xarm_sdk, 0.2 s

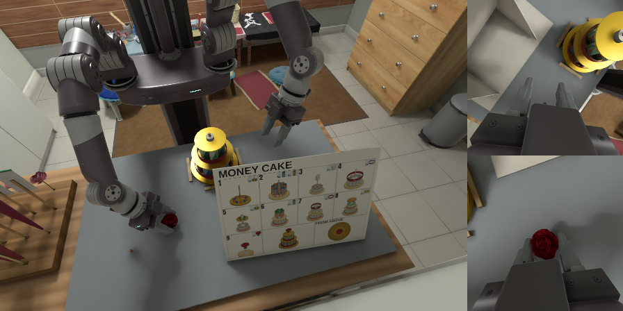R 576 -92 51, 11 44 -89, 98 -21 1, 45. L 463 262 217, 13 -32 -94, -93 -37 0, 44. Base. Camera 868 65 725, -58 11 -81, 23 97 -3
right.set_servo_cartesian([575.7, -92.1, 50.6, 179.3, -26.8, 78.1])
right.set_gripper_position(410)
left.set_servo_cartesian([462.9, 261.9, 217.5, -179.9, -20.3, -68.2])
left.set_gripper_position(398)
base.move(0.0, 0.0, 0.0)

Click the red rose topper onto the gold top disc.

right.set_servo_cartesian([575.8, -92.1, 53.2, 179.3, -26.8, 78.1])
right.set_gripper_position(407)
left.set_servo_cartesian([462.8, 261.9, 217.5, -179.9, -20.3, -68.2])
